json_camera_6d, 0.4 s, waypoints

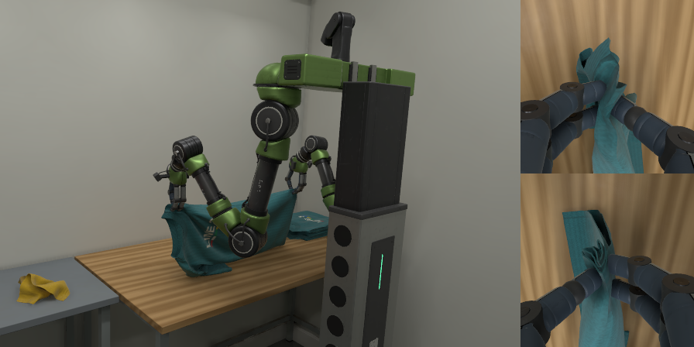R 149 74 1914, -15 96 25, 73 28 -62, 2, tips 0 -13 145, 12 6 146, -12 7 146. L -297 114 1509, -12 96 27, -52 -29 80, 0, tips 0 9 145, 12 -8 146, -12 -9 146. Base. Camera 1449, 5 -99 -16
{"right": {"position": [0.149, 0.074, 1.914], "rotation": [0.666, -0.085, 0.741, 0.731, 0.276, -0.624], "gripper": 0.002, "thumb": [0.000, -0.013, 0.145], "index": [0.012, 0.006, 0.146], "middle": [-0.012, 0.007, 0.146]}, "left": {"position": [-0.297, 0.114, 1.509], "rotation": [-0.843, 0.042, -0.537, -0.524, -0.291, 0.800], "gripper": 0.000, "thumb": [0.000, 0.009, 0.145], "index": [0.012, -0.008, 0.146], "middle": [-0.012, -0.009, 0.146]}, "base": [0.000, 0.000, 0.000]}

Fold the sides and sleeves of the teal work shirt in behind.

{"right": {"position": [0.153, 0.072, 1.909], "rotation": [0.666, -0.085, 0.741, 0.729, 0.282, -0.624], "gripper": 0.000, "thumb": [0.000, 0.019, 0.126], "index": [0.012, -0.018, 0.133], "middle": [-0.012, -0.018, 0.132]}, "left": {"position": [-0.293, 0.113, 1.504], "rotation": [-0.842, 0.041, -0.537, -0.524, -0.297, 0.798], "gripper": 0.000, "thumb": [0.000, -0.022, 0.125], "index": [0.012, 0.016, 0.133], "middle": [-0.012, 0.016, 0.133]}, "base": [-0.079, 0.000, 0.000]}
